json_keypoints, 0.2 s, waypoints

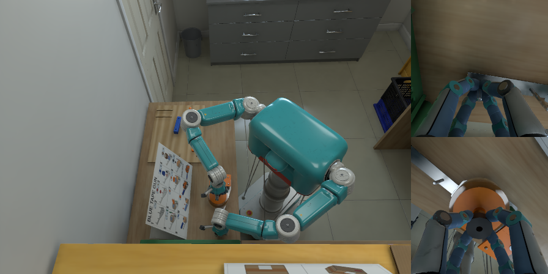R 414 -116 101, 0 0 -100, -73 -69 0, 28, tips 0 -21 123, 21 0 123, 0 21 124, -21 0 123. L 522 21 24, 0 0 -100, 20 -98 0, 0, tips 0 7 123, 8 0 123, 0 -6 122, -6 0 123. Camera 773 310 1476, -33 -44 -83, -75 66 -5
{"right": {"points": [414.1, -116.2, 221.4, 431.2, -100.0, 101.3, 396.2, -133.0, 101.5], "thumb": [0.0, -20.7, 123.1], "index": [20.7, 0.0, 122.8], "middle": [0.0, 20.8, 123.5], "ring": [-21.4, 0.0, 122.7]}, "left": {"points": [521.9, 21.3, 144.4, 523.9, 11.6, 24.4, 520.0, 31.3, 24.4], "thumb": [0.0, 7.5, 122.8], "index": [7.8, 0.0, 123.1], "middle": [0.0, -6.1, 122.3], "ring": [-5.9, 0.0, 122.5]}}

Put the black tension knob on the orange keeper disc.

{"right": {"points": [415.1, -116.2, 216.9, 426.6, -105.2, 96.8, 402.6, -127.8, 97.0], "thumb": [0.0, -7.7, 117.1], "index": [6.7, 1.0, 116.8], "middle": [-1.0, 4.7, 116.5], "ring": [-10.4, 1.0, 118.7]}, "left": {"points": [522.1, 21.3, 143.6, 524.1, 11.8, 23.6, 520.2, 31.4, 23.6], "thumb": [0.0, -6.5, 113.9], "index": [-13.2, -3.0, 109.1], "middle": [-1.0, 9.9, 112.3], "ring": [11.1, -3.0, 112.5]}}
